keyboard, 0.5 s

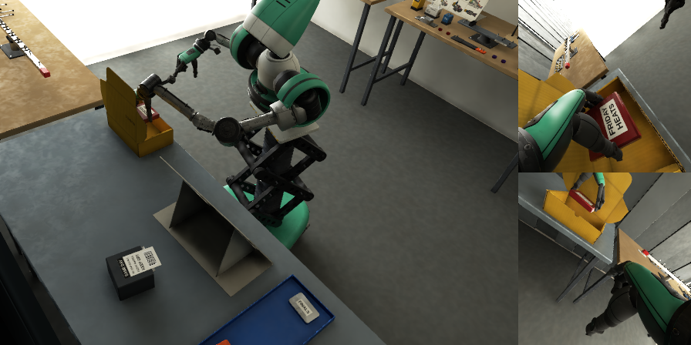R -206 1184 1806, -15 98 -12, -78 -20 -59, 72, tips 15 -12 123, 15 105 123, 6 43 74, -10 41 66, -21 39 59. L -332 1135 1444, 1 100 0, 68 -1 -74, 96, tips 15 9 124, 21 -105 124, 4 -104 126, -12 -104 122, -28 -98 106. Base. Camera 2059, 9 70 71, 99 -12 0

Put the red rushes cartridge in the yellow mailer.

L> a18 f93 w15 x12
